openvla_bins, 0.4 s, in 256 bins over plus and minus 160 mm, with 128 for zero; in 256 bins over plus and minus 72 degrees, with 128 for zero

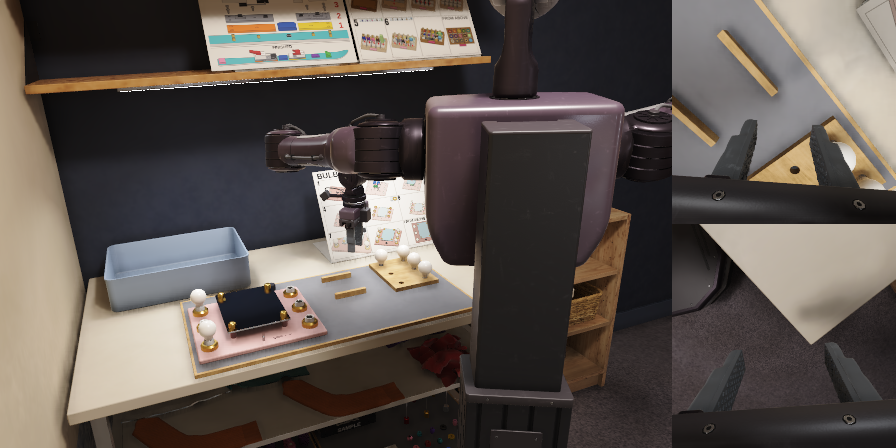R 588 55 1364, 4 94 34, 28 -33 90, 69. L 56 60 1511, 4 94 34, 42 -32 85, 46. Base. Camera 1459, -4 -94 -34

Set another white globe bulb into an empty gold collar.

129 128 128 128 128 128 160 184 121 157 127 97 117 106 128 128 128
